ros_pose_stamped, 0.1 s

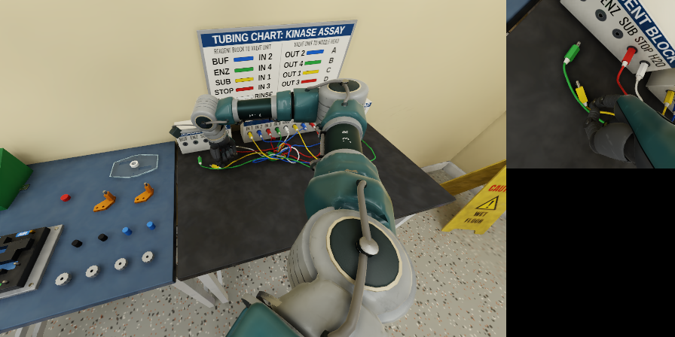R 438 -346 47, -48 21 -85, 60 -63 -50, 0, tips 33 78 94, 29 111 121, 5 40 64, -10 37 59, -22 37 54. Base. Head -52 48. Camera 101 -68 533, 41 -52 -75, -79 -61 0
pose: {position: {x: 0.4383, y: -0.3457, z: 0.0465}, orientation: {x: -0.883, y: -0.381, z: 0.187, w: 0.202}}
gripper: {position: 0.0000}
thumb: {thumb_x: 0.0330, thumb_y: 0.0785, thumb_z: 0.0940}
index: {index_x: 0.0290, index_y: 0.1109, index_z: 0.1212}
middle: {middle_x: 0.0055, middle_y: 0.0401, middle_z: 0.0642}
ring: {ring_x: -0.0103, ring_y: 0.0373, ring_z: 0.0587}
little: {little_x: -0.0223, little_y: 0.0372, little_z: 0.0543}
base: {forward: 0.0000, left: 0.0000, turn_left: 0.000}
head: {pan: -0.909, tilt: 0.839}

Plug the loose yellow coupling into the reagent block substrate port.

pose: {position: {x: 0.4377, y: -0.3462, z: 0.0500}, orientation: {x: -0.898, y: -0.380, z: 0.168, w: 0.146}}
thumb: {thumb_x: 0.0330, thumb_y: 0.0787, thumb_z: 0.0945}
index: {index_x: 0.0290, index_y: 0.1098, index_z: 0.1216}
middle: {middle_x: 0.0055, middle_y: 0.0401, middle_z: 0.0643}
ring: {ring_x: -0.0104, ring_y: 0.0376, ring_z: 0.0593}
little: {little_x: -0.0220, little_y: 0.0373, little_z: 0.0541}
base: {forward: -0.0001, left: 0.0000, turn_left: 0.000}
head: {pan: -0.907, tilt: 0.839}
